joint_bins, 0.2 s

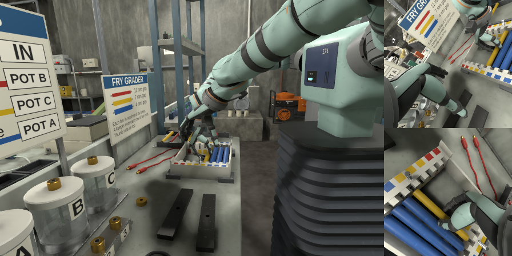R joints 82 26 -94 77 108 -78 101, 453 -18 920, -56 11 -82, 81 -16 -57, 20, tips 13 23 105, 18 56 106, 3 55 105. L joints 90 73 -100 118 -131 43 -138, 472 186 1045, 0 -1 -100, -88 48 0, 81, tips 13 10 103, 18 -89 104, 3 -90 105. Torso joints 345. Base. Camera 460 731 1229, 6 -96 -26, -100 -5 -4

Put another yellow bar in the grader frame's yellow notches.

128 128 128 128 129 128 128 65 128 128 128 128 127 128 128 128 128 128 128 128 128 128 128 128 255 128 128 128 128 128 128 128 128 128 128 128 128 128
